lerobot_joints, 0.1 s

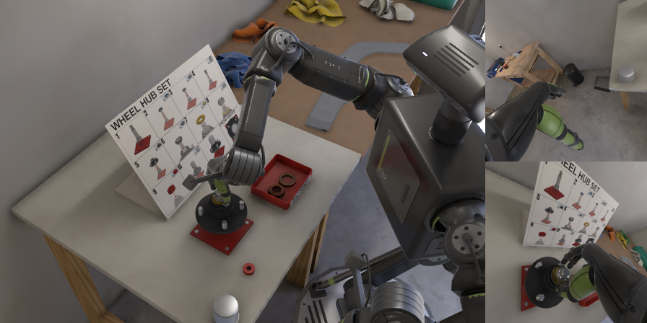R joints 118 9 -115 89 -80 105 -33, 476 -91 145, -1 -1 -100, 20 -98 1, 42, tips 13 18 124, 25 75 126, 5 74 125, -10 41 59, -22 41 53. L joints 50 73 -11 122 77 -101 34, 400 362 224, 0 0 -100, -100 0 0, 96, tips 15 12 123, 21 -106 124, 4 -106 125, -13 -107 122, -28 -104 102. Torso joints 337. Base. Camera 539 612 989, -11 -68 -72, -99 16 0
{"right_j1.pos": 118.3, "right_j2.pos": 8.6, "right_j3.pos": -115.2, "right_j4.pos": 88.5, "right_j5.pos": -79.7, "right_j6.pos": 104.8, "right_j7.pos": -32.6, "right_grip.pos": 43, "right_thumb_x.pos": 13.5, "right_thumb_y.pos": 18.1, "right_thumb_z.pos": 123.9, "right_index_x.pos": 24.9, "right_index_y.pos": 74.8, "right_index_z.pos": 125.6, "right_middle_x.pos": 4.7, "right_middle_y.pos": 74.3, "right_middle_z.pos": 125.5, "right_ring_x.pos": -9.7, "right_ring_y.pos": 40.8, "right_ring_z.pos": 59.1, "right_little_x.pos": -21.9, "right_little_y.pos": 40.7, "right_little_z.pos": 53.5, "left_j1.pos": 50.5, "left_j2.pos": 72.9, "left_j3.pos": -11.1, "left_j4.pos": 122.0, "left_j5.pos": 77.3, "left_j6.pos": -101.2, "left_j7.pos": 34.4, "left_grip.pos": 100, "left_thumb_x.pos": 15.0, "left_thumb_y.pos": 12.0, "left_thumb_z.pos": 123.1, "left_index_x.pos": 21.1, "left_index_y.pos": -105.6, "left_index_z.pos": 124.2, "left_middle_x.pos": 4.0, "left_middle_y.pos": -106.2, "left_middle_z.pos": 125.3, "left_ring_x.pos": -12.6, "left_ring_y.pos": -106.9, "left_ring_z.pos": 121.5, "left_little_x.pos": -28.2, "left_little_y.pos": -104.4, "left_little_z.pos": 102.2, "t1.pos": 337.5, "forward.pos": 0.0, "left.pos": 0.0, "turn_left.pos": 0.0}

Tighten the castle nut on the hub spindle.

{"right_j1.pos": 118.3, "right_j2.pos": 8.6, "right_j3.pos": -115.1, "right_j4.pos": 88.5, "right_j5.pos": -79.7, "right_j6.pos": 104.8, "right_j7.pos": -32.7, "right_grip.pos": 50, "right_thumb_x.pos": 15.0, "right_thumb_y.pos": 15.3, "right_thumb_z.pos": 124.4, "right_index_x.pos": 24.5, "right_index_y.pos": 78.5, "right_index_z.pos": 125.4, "right_middle_x.pos": 5.3, "right_middle_y.pos": 77.8, "right_middle_z.pos": 125.0, "right_ring_x.pos": -9.7, "right_ring_y.pos": 39.9, "right_ring_z.pos": 64.5, "right_little_x.pos": -21.9, "right_little_y.pos": 40.7, "right_little_z.pos": 56.5, "left_j1.pos": 50.5, "left_j2.pos": 72.9, "left_j3.pos": -11.1, "left_j4.pos": 121.9, "left_j5.pos": 77.3, "left_j6.pos": -101.2, "left_j7.pos": 34.4, "left_grip.pos": 100, "left_thumb_x.pos": 15.0, "left_thumb_y.pos": 12.0, "left_thumb_z.pos": 123.1, "left_index_x.pos": 21.1, "left_index_y.pos": -105.6, "left_index_z.pos": 124.2, "left_middle_x.pos": 4.0, "left_middle_y.pos": -106.2, "left_middle_z.pos": 125.3, "left_ring_x.pos": -12.6, "left_ring_y.pos": -106.9, "left_ring_z.pos": 121.5, "left_little_x.pos": -28.2, "left_little_y.pos": -104.4, "left_little_z.pos": 102.2, "t1.pos": 337.5, "forward.pos": 0.0, "left.pos": 0.1, "turn_left.pos": 0.0}
